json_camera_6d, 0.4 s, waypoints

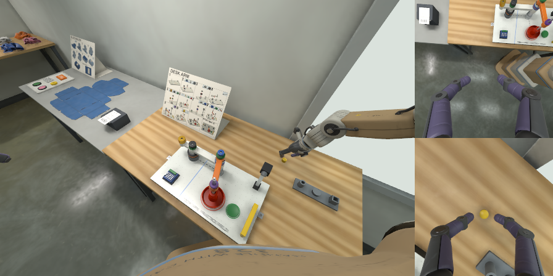R 397 86 753, -2 41 91, 100 -4 3, 38, tips 0 -27 146, 0 27 146. L -423 25 297, 13 43 89, 89 34 -30, 50, tips 0 34 146, 0 -33 147. Base. Head -13 49. Camera 1498, 0 -66 -75
{"right": {"position": [0.397, 0.086, 0.753], "rotation": [-0.047, -0.912, 0.408, 0.999, -0.037, 0.033], "gripper": 0.038, "thumb": [0.000, -0.027, 0.146], "index": [0.000, 0.027, 0.146]}, "left": {"position": [-0.423, 0.025, 0.297], "rotation": [0.433, -0.836, 0.336, 0.891, 0.342, -0.297], "gripper": 0.050, "thumb": [0.000, 0.034, 0.146], "index": [0.000, -0.033, 0.147]}, "base": [0.000, 0.000, 0.000], "head": [-0.222, 0.849]}

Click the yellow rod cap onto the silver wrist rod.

{"right": {"position": [0.397, 0.109, 0.780], "rotation": [-0.051, -0.912, 0.406, 0.999, -0.040, 0.035], "gripper": 0.038, "thumb": [0.000, -0.027, 0.146], "index": [0.000, 0.027, 0.146]}, "left": {"position": [-0.423, 0.024, 0.297], "rotation": [0.433, -0.837, 0.335, 0.891, 0.342, -0.298], "gripper": 0.050, "thumb": [0.000, 0.034, 0.146], "index": [0.000, -0.033, 0.147]}, "base": [0.000, 0.000, 0.000], "head": [-0.221, 0.849]}
